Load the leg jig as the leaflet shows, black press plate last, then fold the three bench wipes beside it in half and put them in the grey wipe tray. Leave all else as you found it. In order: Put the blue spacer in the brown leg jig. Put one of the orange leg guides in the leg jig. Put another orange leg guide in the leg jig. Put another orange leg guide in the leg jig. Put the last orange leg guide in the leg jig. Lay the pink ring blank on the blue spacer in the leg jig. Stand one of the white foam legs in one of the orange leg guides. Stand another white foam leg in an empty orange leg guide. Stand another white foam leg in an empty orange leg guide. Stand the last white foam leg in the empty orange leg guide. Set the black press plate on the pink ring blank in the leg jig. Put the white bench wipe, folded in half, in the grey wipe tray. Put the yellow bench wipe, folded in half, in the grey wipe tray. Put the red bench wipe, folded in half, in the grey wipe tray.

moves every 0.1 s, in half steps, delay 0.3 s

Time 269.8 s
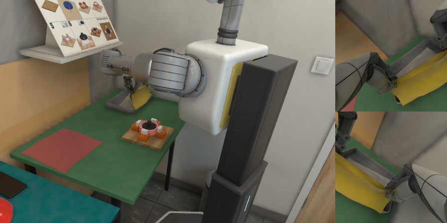C527 R477642626500600499406500533000t517539635i526553636m504552635r489547560e583600587 L460637582499600500594500467000t516465634i525450634m506450635r489453560e454570490

R471518507t503524491 L468524509t502478492e517508511
R476522506t503524491 L471528507t502478492e518512510
R479524504t503524491 L473530506t502478492
R481526503t503524491 L474534505t502478492
R481528503t503524491 L476536504t502478492
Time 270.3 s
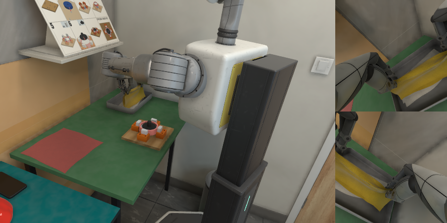C527 R467646629500600499406500533000t517539635i526553636m504552635r489547560e571599585 L450643586500600500594500467000t516465634i525450634m506450635r489453560e456572491

R483530504t503524491 L481538503t502478492
R487528502t503524491 L483538504t502478492
R488524500t503524491 L487534502t502478492
R492520498t503524491 L492530498t502478492
R494512499t503524491 L493520497t502478492e527512511
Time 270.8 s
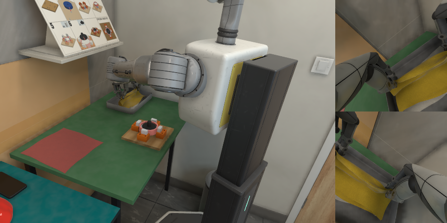C527 R462654631500600499406500533000t517539635i526553636m504552635r489547560e563600582 L443653588500600500594500467000t516465634i525450634m506450635r489453560e461578492

R496506498t503524491 L495512496t502478492e520506513
R499502498t503524491 L498502497t502478492e515504509
Rt503524491 Lt502478492
R501496497t503524491 Lt502478492
Rt503524491 Lt502478492
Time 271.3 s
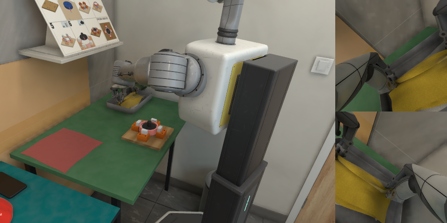C527 R459660632500600499406500533000t517539635i526553636m504552635r489547560e559601580 L440660589499600500594501467000t516465634i525450634m506450635r489453560e466582494

Rt503524491 Lt502478492
Rt503524491 Lt502478492
Rt503524491 Lt502478492
Rt503524491 Lt502478492
Rt503524491 Lt502478492
Rt503524491 Lt502478492
Rt503524491 L500498493t502478492
Rt503524491 Lt502478492
Rt503524491 Lt502478492
Rt503524491 Lt502478492
Rt503524491 Lt502478492
